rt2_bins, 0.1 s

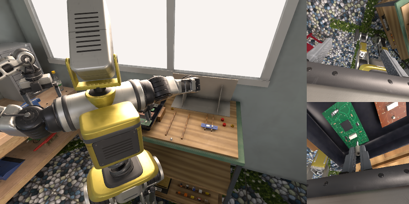R 301 -263 75, -13 -7 -99, 49 -87 -1, 11. L 290 230 370, 0 0 -100, 0 -100 0, 110. Base. Camera -498 26 768, 77 -32 -56, -41 -91 -5

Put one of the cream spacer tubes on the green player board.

0 128 128 125 128 128 128 255 128 128 128 128 128 128 0 128 128 128
